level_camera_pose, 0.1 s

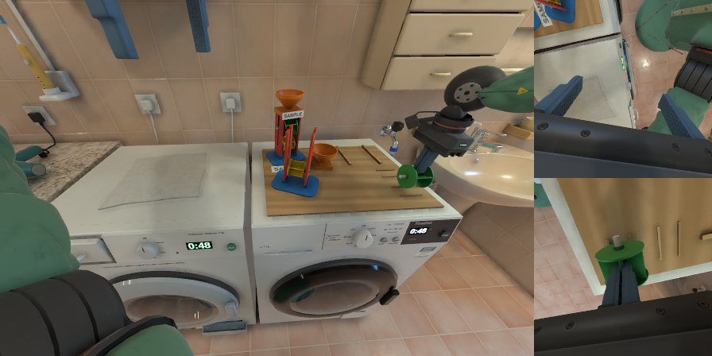R 440 294 424, 0 100 4, -6 -4 100, 1. L -114 2 263, 0 100 0, -35 0 -94, 110. Head 21 37. Camera 1243, 0 61 79, 100 0 0
R610573356500600504494496600001 L472501316500600500465500406110 E500500

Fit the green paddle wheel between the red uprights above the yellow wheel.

R602566357500600503496497600000 L471501316500600500465500406110
